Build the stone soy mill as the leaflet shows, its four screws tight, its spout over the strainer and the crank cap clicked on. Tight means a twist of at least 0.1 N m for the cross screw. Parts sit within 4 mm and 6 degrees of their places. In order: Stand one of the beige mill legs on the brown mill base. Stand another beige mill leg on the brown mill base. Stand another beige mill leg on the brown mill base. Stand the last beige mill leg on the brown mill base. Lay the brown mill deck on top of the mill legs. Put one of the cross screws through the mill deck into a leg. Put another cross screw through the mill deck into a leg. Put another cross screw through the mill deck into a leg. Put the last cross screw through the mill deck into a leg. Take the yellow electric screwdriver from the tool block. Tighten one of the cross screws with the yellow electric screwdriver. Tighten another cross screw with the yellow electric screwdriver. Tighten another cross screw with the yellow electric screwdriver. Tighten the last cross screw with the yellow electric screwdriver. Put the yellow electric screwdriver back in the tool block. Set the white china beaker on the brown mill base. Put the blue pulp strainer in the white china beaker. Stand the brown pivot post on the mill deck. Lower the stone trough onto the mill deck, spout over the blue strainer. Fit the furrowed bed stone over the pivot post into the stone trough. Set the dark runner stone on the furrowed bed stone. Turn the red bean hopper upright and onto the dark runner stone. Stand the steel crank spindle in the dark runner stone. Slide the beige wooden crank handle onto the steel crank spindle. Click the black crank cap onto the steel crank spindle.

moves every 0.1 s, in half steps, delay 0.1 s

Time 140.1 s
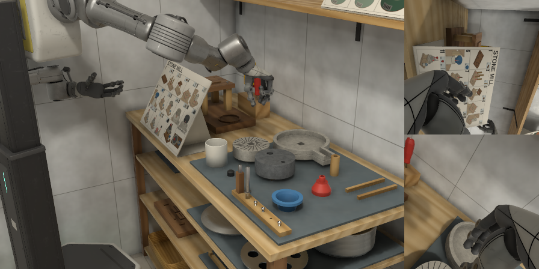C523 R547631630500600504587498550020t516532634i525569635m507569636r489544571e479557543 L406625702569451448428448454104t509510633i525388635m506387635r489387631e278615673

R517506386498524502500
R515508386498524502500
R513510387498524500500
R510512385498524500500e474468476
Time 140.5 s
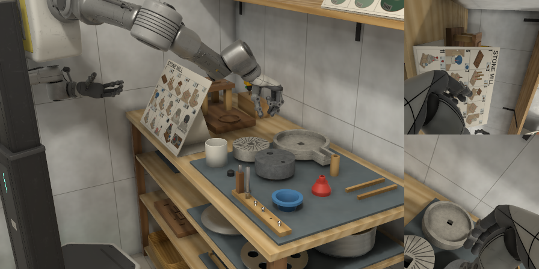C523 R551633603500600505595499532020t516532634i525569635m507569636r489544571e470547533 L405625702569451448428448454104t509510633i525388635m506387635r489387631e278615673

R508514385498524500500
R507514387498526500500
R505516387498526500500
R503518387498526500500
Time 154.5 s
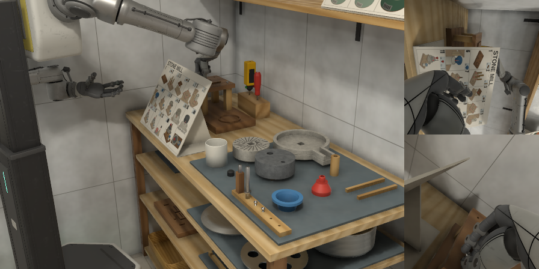C523 R499641734499600499456500590001t517541634i526560636m507555635r489545566e501575628 L405625703570451448428448454104t509510633i525388635m506387635r489387631e278615672

hold
hold
R500502498
R500504498t500503499i499497499
R500504498t500501500i500499500
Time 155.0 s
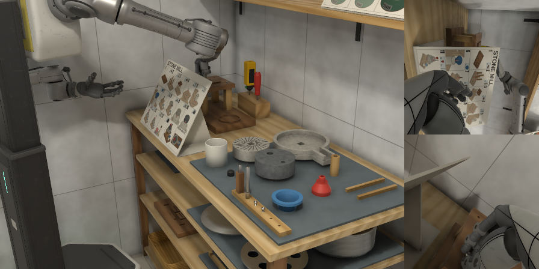C523 R500642734499600499456500590001t517541634i526560636m507555635r489545566e501575628 L405625703569451448428448454104t509510633i525388635m506387635r489387631e278615672

R498504498t500499500i500501500m500501500
R498502498
R498500498t500499500i500501500m500502500
Rt500499500i500501500m500502500
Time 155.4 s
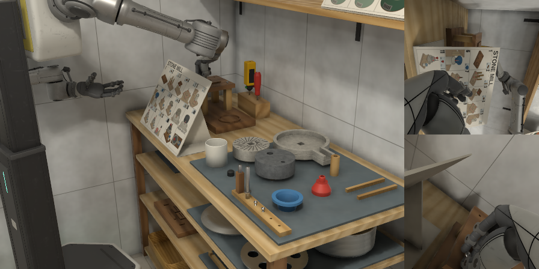C523 R500643734499600500456500590003t517539634i526562636m507556635r489545566e501575628 L405625703569451448428448454104t509510633i525388635m506387635r489387631e278615672

Rt500497500i500503500m500504500
Rt499494500i500507500m500510501r500500501
R498494500t499493500i500509500m500510501r500499503
R500472498t499495500i499508499m500508500r500499504
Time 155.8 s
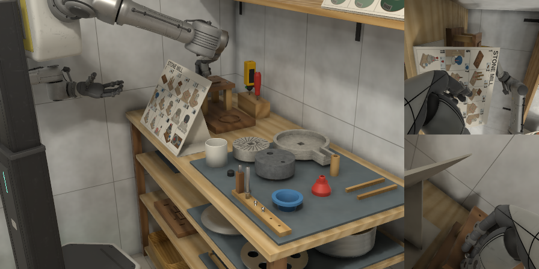C523 R500643734499600499456500590013t516535634i526566636m507563635r489545567e501575628 L405625703570451448428448454104t509510633i525388635m506387635r489387631e278615672

R503448492500504500500i499503500
R520440472502514498500t500501500i499499500m500501500r500500502e519468460
R538448447502524496500t500501500e521468434
R550462428504532496500i500498500
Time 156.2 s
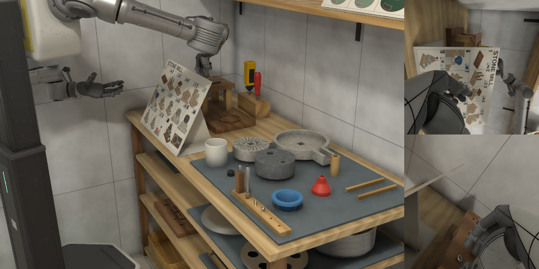C523 R502635732500600500460500592022t515532634i525571636m507569635r489544570e503571624 L405625703569450448428448454104t509510633i525388635m506387635r489387631e278615672

R555474417504536496500
R557484413504538496500
R555490411504538496500
R553494411506536496500
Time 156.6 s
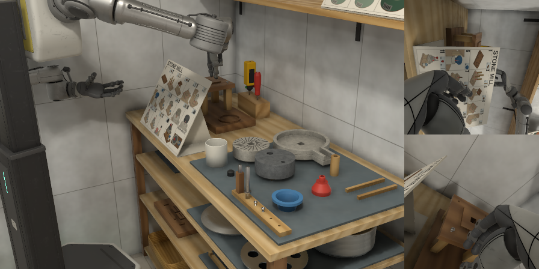C523 R515628713504600502487498599020t516533634i525569636m507569635r489544571e504567599 L405625702569451448428448454104t509510633i525388635m506387635r489387631e278615672

R552496407506536496500
R550498405504538496500
R548500404504538498500
R546502404504538498500
